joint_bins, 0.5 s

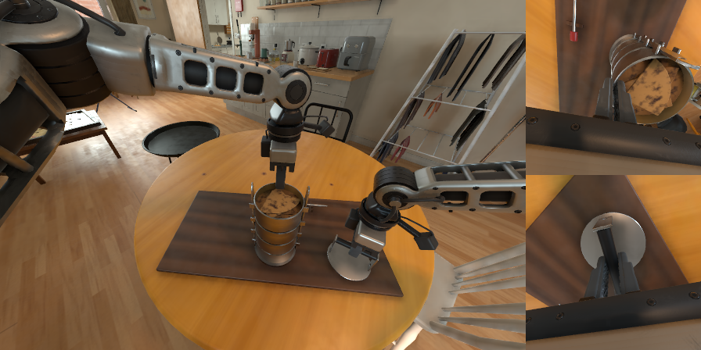R joints 104 47 -124 118 -93 65 2, 374 -195 74, 0 0 -100, -91 41 0, 15. L joints 113 11 -110 86 116 -78 -22, 443 4 215, -2 0 -100, -100 0 2, 4. Torso joints 372. Base. Camera 125 10 496, 77 9 -63, 11 -99 0

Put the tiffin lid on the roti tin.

163 134 146 138 167 158 107 3 130 129 130 127 129 126 127 56 128 128 128 128
